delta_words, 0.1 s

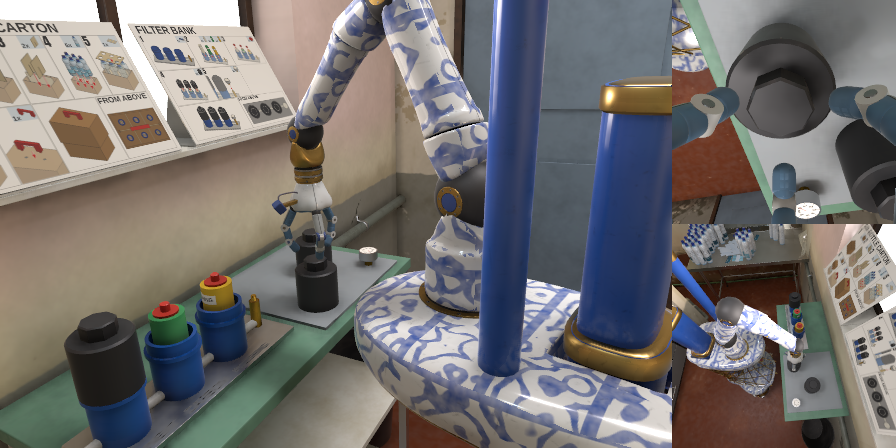R -69 396 1011, 0 100 1, -31 -1 95, 66, tips 0 -41 146, 35 20 146, -35 20 146. Base. Camera 541, -2 32 95, 100 5 0

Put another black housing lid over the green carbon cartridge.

R right 1 down 14 near 2 ccw 5 open 1t500499500i500500500m500500500 B500500500
